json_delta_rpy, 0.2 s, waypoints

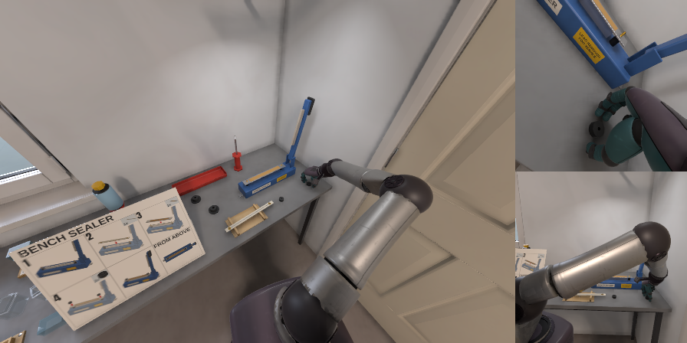R 584 -349 757, 7 -16 -99, 92 38 0, 43, tips 15 18 125, 24 75 125, 6 76 126, -10 40 63, -21 40 58. Base. Camera 22 127 1461, 71 -22 -67, -29 -96 0

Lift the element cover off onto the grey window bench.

{"arm": {"position": {"x": -0.1, "y": -0.6, "z": 23.3}, "grip": 0.45, "thumb": {"thumb_x": 0.1, "thumb_y": -0.2, "thumb_z": 0.0}, "index": {"index_x": 0.0, "index_y": 0.4, "index_z": 0.0}, "middle": {"middle_x": 0.0, "middle_y": 0.1, "middle_z": 0.0}, "ring": {"ring_x": 0.0, "ring_y": 0.0, "ring_z": 2.0}, "little": {"little_x": 0.0, "little_y": -1.0, "little_z": 0.8}}, "base": {"forward": -0.1, "left": 0.1, "turn_left": 0.0}}
